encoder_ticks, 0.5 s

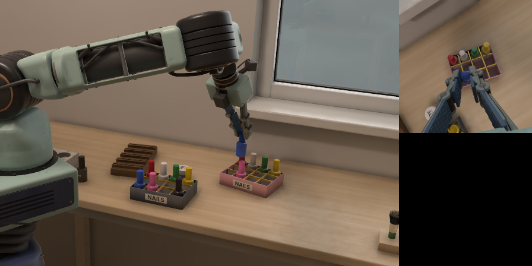R joints 54 73 81 106 -98 54 -133, 648 5 172, 50 11 -86, 20 -98 -1, 16. Torso joints 391. Camera -329 -894 637, 64 69 -34, 75 -66 4
2667,2881,2969,3259,929,2659,539,16,391

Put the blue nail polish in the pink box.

2636,2889,2965,3263,922,2653,539,0,391
